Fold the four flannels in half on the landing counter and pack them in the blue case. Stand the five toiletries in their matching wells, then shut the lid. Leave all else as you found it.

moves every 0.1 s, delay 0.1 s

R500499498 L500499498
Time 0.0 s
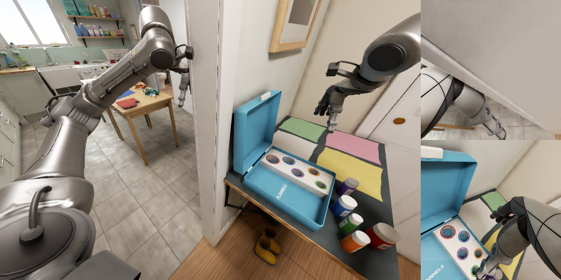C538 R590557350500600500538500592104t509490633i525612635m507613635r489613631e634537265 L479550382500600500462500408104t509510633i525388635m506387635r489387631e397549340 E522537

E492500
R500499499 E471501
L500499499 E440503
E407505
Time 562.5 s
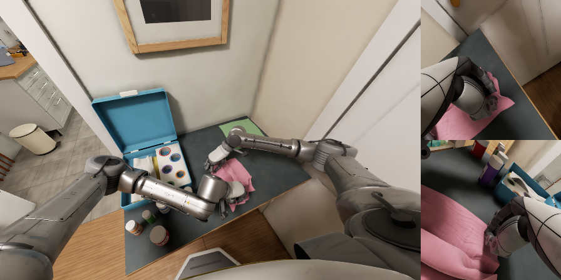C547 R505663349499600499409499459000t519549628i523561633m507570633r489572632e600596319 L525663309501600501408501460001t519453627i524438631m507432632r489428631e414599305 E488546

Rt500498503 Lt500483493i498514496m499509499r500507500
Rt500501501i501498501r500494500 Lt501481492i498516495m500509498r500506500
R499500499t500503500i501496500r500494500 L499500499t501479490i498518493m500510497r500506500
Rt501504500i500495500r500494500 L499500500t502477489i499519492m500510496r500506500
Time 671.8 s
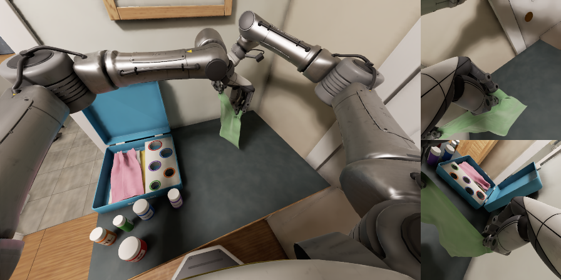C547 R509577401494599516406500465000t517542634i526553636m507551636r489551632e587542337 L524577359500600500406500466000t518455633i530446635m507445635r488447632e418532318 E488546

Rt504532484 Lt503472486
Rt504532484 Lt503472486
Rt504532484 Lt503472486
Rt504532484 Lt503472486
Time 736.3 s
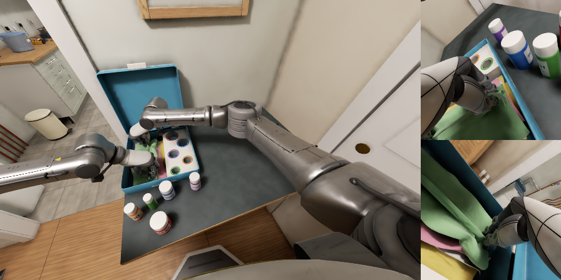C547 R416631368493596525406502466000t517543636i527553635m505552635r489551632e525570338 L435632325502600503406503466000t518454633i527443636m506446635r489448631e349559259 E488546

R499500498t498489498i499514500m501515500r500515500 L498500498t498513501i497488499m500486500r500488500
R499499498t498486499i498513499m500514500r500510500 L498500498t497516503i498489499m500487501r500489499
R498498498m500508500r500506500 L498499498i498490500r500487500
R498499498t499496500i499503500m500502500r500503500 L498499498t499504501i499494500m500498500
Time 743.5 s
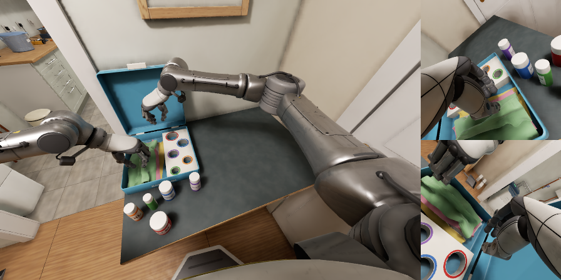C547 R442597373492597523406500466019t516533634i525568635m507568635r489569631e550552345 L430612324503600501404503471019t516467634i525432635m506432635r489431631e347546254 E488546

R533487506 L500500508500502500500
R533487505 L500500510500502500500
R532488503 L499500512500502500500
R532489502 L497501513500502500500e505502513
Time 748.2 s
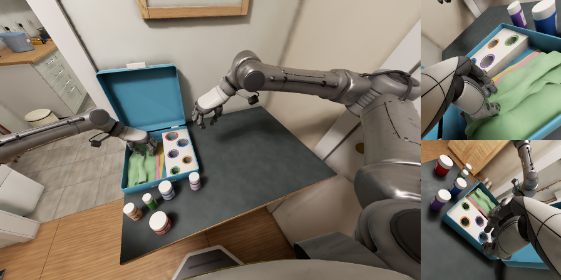C547 R495588354492597523406500466019t516533634i525568635m507568635r489569631e605545329 L422630352503600500401503484020t516468634i525432635m506432635r489431631e356561275 E488546

hold
L501499499
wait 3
Lt499503500i500496500m500496500r500496500
Lt499508499i500493500m500492500r500493500
Lt498512499i500490500m500490500r500490500
Lt498514499i500489500m500490500r500490500
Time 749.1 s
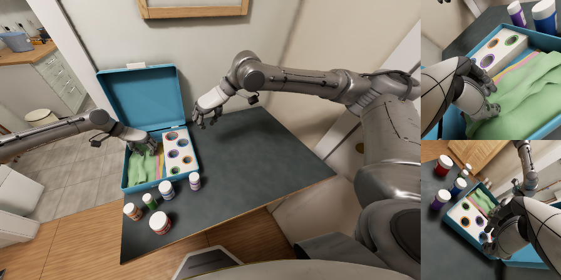C547 R495588354492597523406500466019t516533634i525568635m507568635r489569631e605545329 L422630352503600500401503484027t515471634i525428635m506428635r489427631e356561275 E488546

Lt499507500m500493500r500493500
hold
Lt500499501
hold
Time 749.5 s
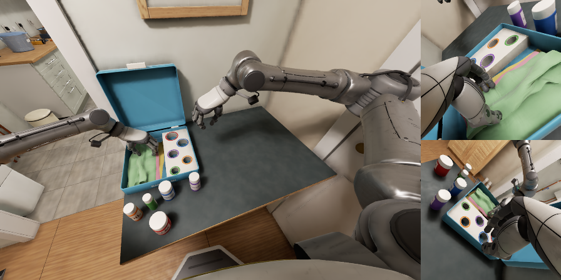C547 R495588354492597523406500466019t516533634i525568635m507568635r489569631e605545329 L422630352503600500401503484049t513482634i525417635m507417635r489417631e356561275 E488546

L500499499
L499499499
hold
L499499498
L499499498
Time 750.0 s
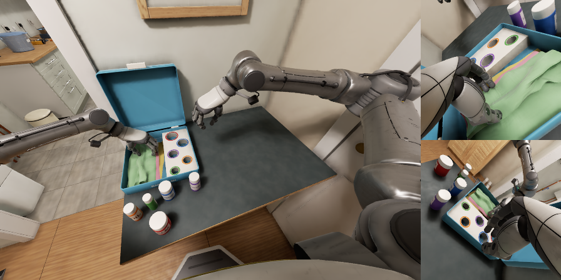C547 R495588354492597523406500466019t516533634i525568635m507568635r489569631e605545329 L422630352503600500401503484048t513481634i525417635m507417635r489417631e356561275 E488546

L499499498
L499499499
hold
hold
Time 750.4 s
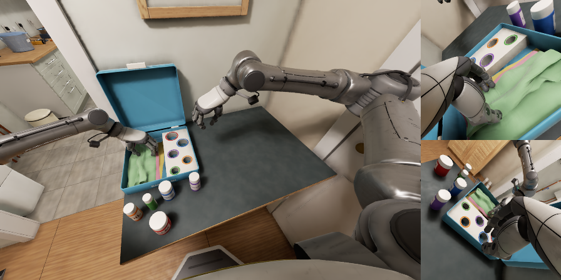C547 R495588354492597523406500466019t516533634i525568635m507568635r489569631e605545329 L421630351503600500401503484048t513481634i525417635m507417635r489417631e356561274 E488546

hold
L500494499
L500488498
L501481498500499501500
L501476497e499486500
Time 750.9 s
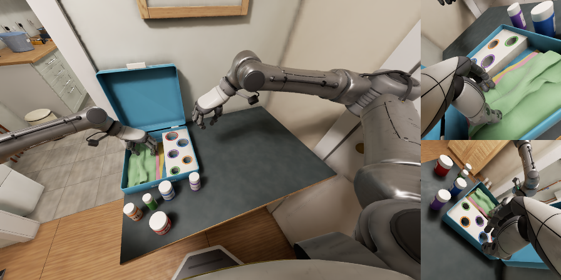C547 R495588354492597523406500466019t516533634i525568635m507568635r489569631e605545329 L421628351503600500401503484048t513481634i525417635m507417635r489417631e356560274 E488546

L500471495500497501500e497481497
L499467494500494501500
L496467490500493501500
L494467487500492501500
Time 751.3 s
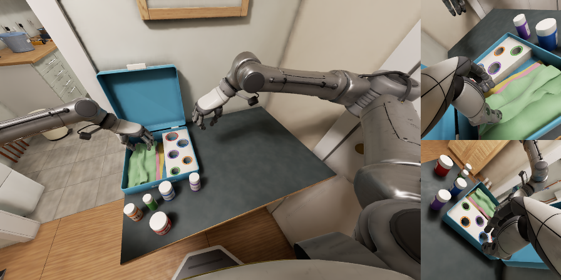C547 R495589354492597522406500466019t516533634i525568635m507568635r489569631e605546329 L421617350501600500402501479048t513481634i525417635m507417635r489417631e354552271 E488546

L492471485499491500500
L491474484499491500500
L489478483500491501500
L488480482500490500500
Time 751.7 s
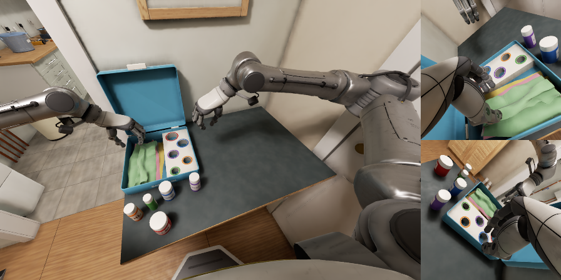C547 R495589354492597523406500466019t516533634i525568635m507568635r489569631e605546329 L417604344500600500406500466048t513481634i525417635m507417635r489417631e349544262 E488546

L486481481499489500500
L484483480499489500500
L482484479500489500500
L480485477500489500500
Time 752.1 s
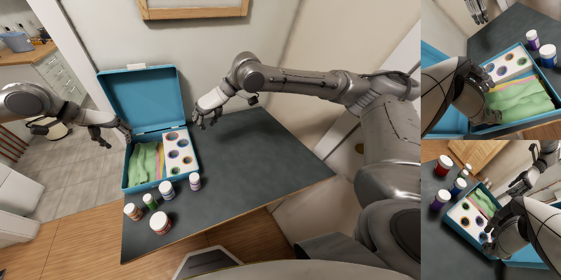C547 R495589354492597523406500466019t516533634i525568635m507568635r489569631e605546329 L411596336500600500413500451048t513481634i525417635m507417635r489417631e346537249 E488546

L478487475500490500500
L477489475500490500500
L478491476499490500500
L480494479499492500500
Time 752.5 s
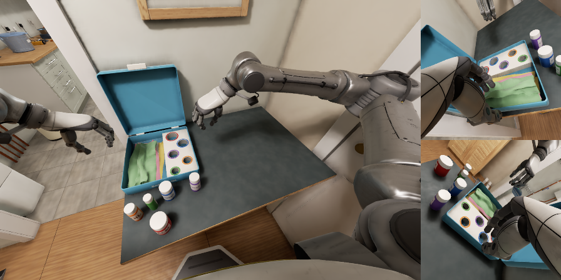C547 R495589354492597523406500466019t516533634i525568635m507568635r489569631e605546329 L401590326500600501422500438048t513481634i525417635m507417635r489417631e344530232 E488546

L485496484500494500500
L490498488500496500500
R501499499 L495499493
hold
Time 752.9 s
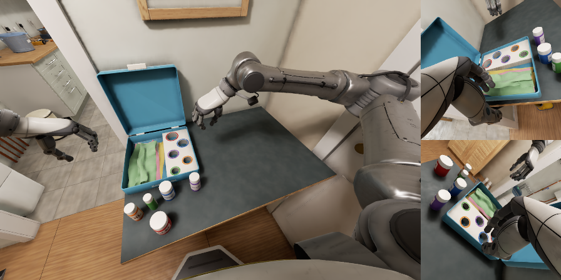C547 R495589354492597523406500466019t516533634i525568635m507568635r489569631e605546329 L394589319500600500429500430048t513481634i525417635m507417635r489417631e345525221 E488546

hold
hold
L501498499
R501494499e498497501 L501494499e500495502
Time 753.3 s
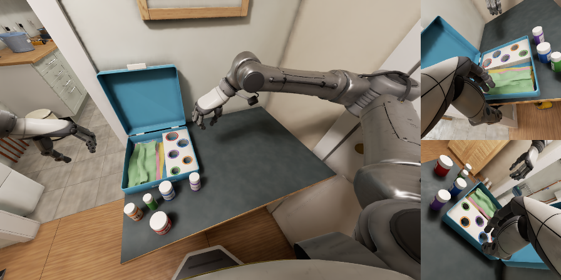C547 R495588354492597523406500466019t516533634i525568635m507568635r489569631e605546329 L393589318500600500429500430048t513481634i525417635m507417635r489417631e346525220 E488546

R501486499e498489501 L501486499500499500500e500487502
R501479499e499482501 L501479499e500481502
R501475498e498479501 L501474498e500480502
R501475498e498479501 L501474499e500481502
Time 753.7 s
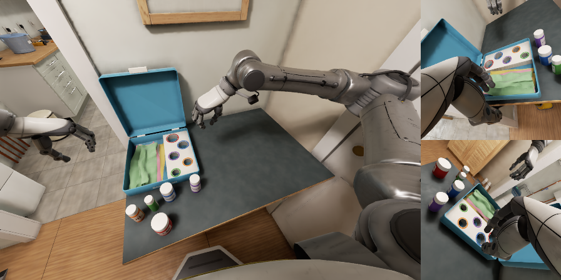C547 R495587354492597523406500466019t516533634i525568635m507568635r489569631e605545329 L393588318500600500429500429048t513481634i525417635m507417635r489417631e346524220 E488546

R501480499e499482501 L501480499e499483503
R501481500e499482501 L501480500e499482504
R501482500e499482501 L501482499e499481504
R501488499e499486501 L501488499e499485504
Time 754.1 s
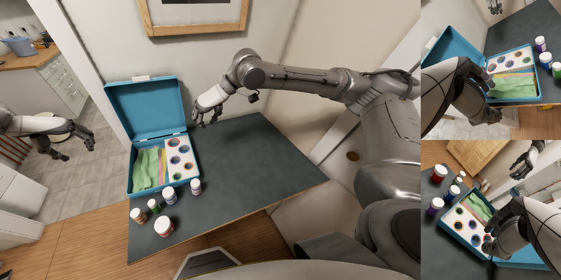C547 R495586354492597523406500467019t516533634i525568635m507568635r489569631e605545329 L393586318500600500429500429048t513481634i525417635m507417635r489417631e346524220 E488546

hold
hold
hold
hold
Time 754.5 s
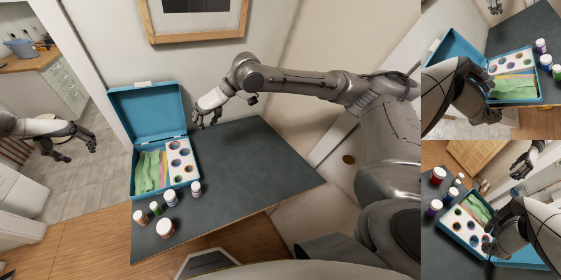C547 R495589354492597523406500466019t516533634i525568635m507568635r489569631e605546329 L393589318500600500429500429048t513481634i525417635m507417635r489417631e346524220 E488546

hold
B497499503
B487493512
B473485525
